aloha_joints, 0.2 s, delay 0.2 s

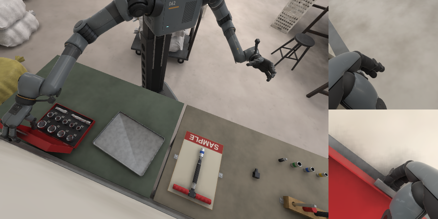R joints -26 56 32 74 37 -28 29, 316 -870 179, 23 -30 -93, 56 -74 38, 57, tips 17 10 124, 27 83 125, 6 84 125, -13 40 67. L joints -6 50 -15 108 8 25 125, 560 232 342, 27 -95 17, -93 -31 -20, 96, tips 17 13 122, 29 -106 124, 6 -107 125, -18 -107 121. Torso joints 735. Base. Camera 767 -516 854, -37 32 -87, 49 87 11
[-0.107, 0.868, -0.256, 1.882, 0.145, 0.431, 2.185, 1.00, 0.017, 0.013, 0.122, 0.029, -0.106, 0.124, 0.006, -0.107, 0.125, -0.018, -0.107, 0.121, -0.460, 0.971, 0.559, 1.286, 0.638, -0.497, 0.505, 0.60, 0.017, 0.010, 0.124, 0.027, 0.083, 0.125, 0.006, 0.084, 0.125, -0.013, 0.040, 0.067, 0.735, 0.000, 0.000, 0.000]

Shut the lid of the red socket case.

[-0.107, 0.868, -0.256, 1.881, 0.145, 0.431, 2.185, 1.00, 0.017, 0.013, 0.122, 0.029, -0.106, 0.124, 0.006, -0.107, 0.125, -0.018, -0.107, 0.121, -0.509, 1.078, 0.542, 1.285, 0.850, -0.642, 0.446, 0.60, 0.016, 0.009, 0.124, 0.027, 0.083, 0.125, 0.006, 0.084, 0.125, -0.013, 0.040, 0.067, 0.735, 0.000, 0.000, 0.000]
